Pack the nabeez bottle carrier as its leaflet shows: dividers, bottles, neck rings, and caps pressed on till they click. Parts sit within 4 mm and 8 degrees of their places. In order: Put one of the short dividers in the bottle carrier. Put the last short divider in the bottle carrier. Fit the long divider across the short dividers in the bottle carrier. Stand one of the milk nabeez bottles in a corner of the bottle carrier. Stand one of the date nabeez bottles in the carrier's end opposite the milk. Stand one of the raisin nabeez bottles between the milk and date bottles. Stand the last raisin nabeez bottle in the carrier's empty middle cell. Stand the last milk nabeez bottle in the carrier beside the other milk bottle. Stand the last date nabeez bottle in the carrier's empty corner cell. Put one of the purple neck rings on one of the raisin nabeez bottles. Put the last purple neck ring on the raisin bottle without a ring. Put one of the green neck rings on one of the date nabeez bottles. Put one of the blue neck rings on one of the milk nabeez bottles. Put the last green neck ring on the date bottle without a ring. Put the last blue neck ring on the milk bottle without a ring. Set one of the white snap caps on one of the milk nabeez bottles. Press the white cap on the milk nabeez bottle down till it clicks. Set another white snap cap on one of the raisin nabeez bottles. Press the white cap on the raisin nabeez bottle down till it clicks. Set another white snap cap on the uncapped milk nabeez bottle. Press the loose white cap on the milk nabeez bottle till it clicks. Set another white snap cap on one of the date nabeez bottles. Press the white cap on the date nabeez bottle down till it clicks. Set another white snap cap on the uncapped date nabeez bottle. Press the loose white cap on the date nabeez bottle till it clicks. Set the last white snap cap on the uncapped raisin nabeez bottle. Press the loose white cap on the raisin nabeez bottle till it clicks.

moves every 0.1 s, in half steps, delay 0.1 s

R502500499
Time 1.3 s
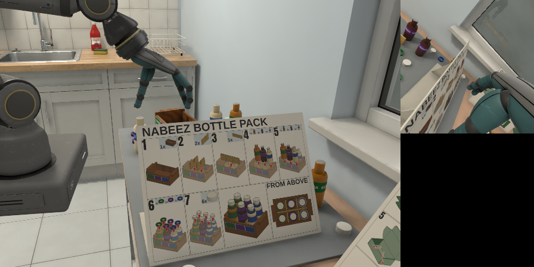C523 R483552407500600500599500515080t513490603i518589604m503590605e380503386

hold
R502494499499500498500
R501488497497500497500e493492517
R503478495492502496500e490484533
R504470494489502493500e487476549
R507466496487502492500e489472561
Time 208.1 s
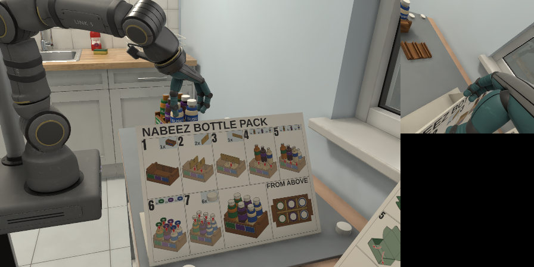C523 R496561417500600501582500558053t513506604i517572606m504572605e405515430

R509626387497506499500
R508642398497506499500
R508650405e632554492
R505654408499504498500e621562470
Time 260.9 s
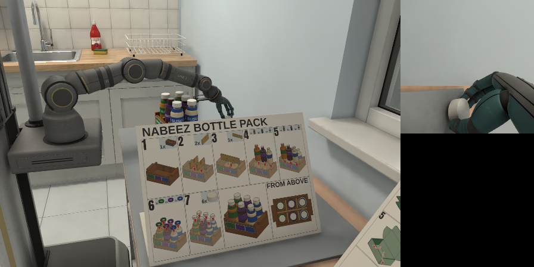C523 R535627597534592482562493578028t512517604i518558605m504557606e439566546

R411390435500560500500t502516497
R400382421501568502500t502518496i500489498m500494498
R396382416501574502500t502520495i500488497m500493498
R394382417500576500500t502521495e361426531
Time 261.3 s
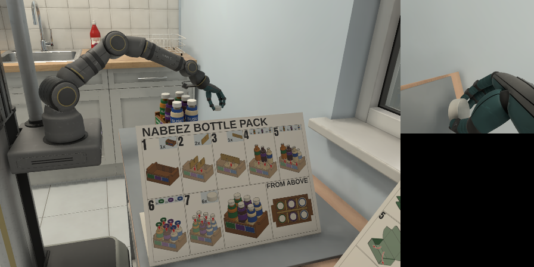C523 R521611587527592473582493557028t513517604i518558605m503557605e424545551

R394384417500576500500e370442522
R393388418500576500500i499487496m501493497
R389398415500578500500
R387414413498580501500
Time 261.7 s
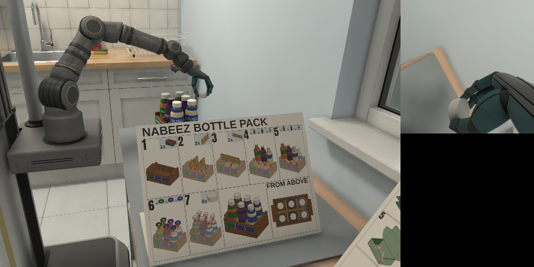C523 R504594575514593466598493521027t513517604i518558605m503557606e403533555

R393438420498574501500
R404460427498568501500
R410484431498564501500
R415502435498560501500
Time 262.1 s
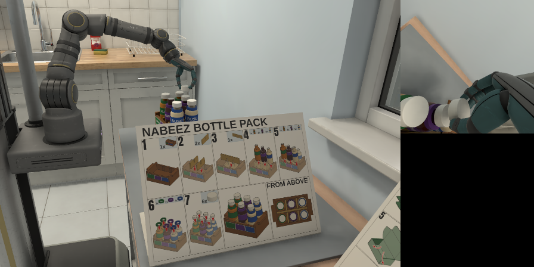C523 R487584562500593463598493482027t513517605i518558605m503557605e390529554

R432518447498548501500
R451528461498534501500
R474526479498520501500
Rt501514497i499491498m500495499
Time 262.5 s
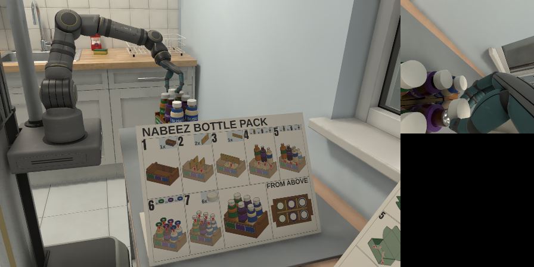C523 R476587555491593464591493458027t513517605i518558605m503557605e384528554

hold
hold
Rm501494498
hold
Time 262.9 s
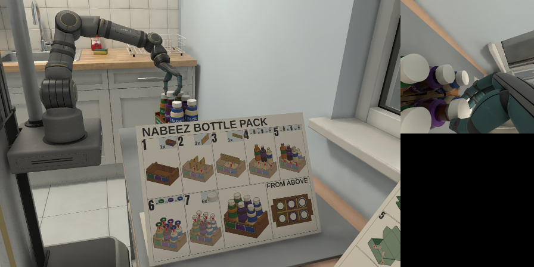C523 R475588554490593464589493456028t513517605i518558606m503557606e383529555

R501502496503500501500
R500508494506500500500
R500514494
R500520494
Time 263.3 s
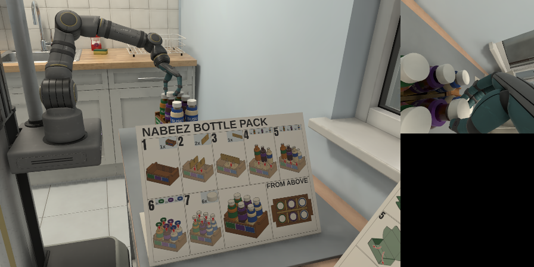C523 R475589554489593465589494456028t513517605i518558606m504557606e383529554

R501522496502500499500
R501522497
R502520499
R502516499
